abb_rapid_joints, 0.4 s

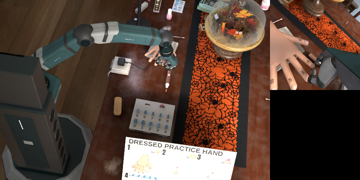R joints 73 44 61 65 19, 266 -593 55, 6 47 -88, 0 -88 -47, 9, tips 18 29 106, 18 63 107, 6 43 69. Torso joints 411. Base. Camera -1002 -633 1615, 58 8 -81, 17 -99 2
MoveAbsJ [73.2,44.4,61.2,65.0,18.7], vmax, fine, tool0;
g_MoveTo 8.7;
Set_thumb [17.5,29.5,106.2];
Set_index [17.8,63.1,107.1];
Set_middle [6.1,43.3,68.8];
Set_torso [410.7];
Set_base [0.0,0.0,0.0];

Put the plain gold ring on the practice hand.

MoveAbsJ [72.2,45.0,60.1,65.4,19.7], vmax, fine, tool0;
g_MoveTo 7.4;
Set_thumb [17.4,30.1,105.2];
Set_index [17.7,61.2,106.7];
Set_middle [6.1,43.3,69.2];
Set_base [0.1,0.0,0.0];
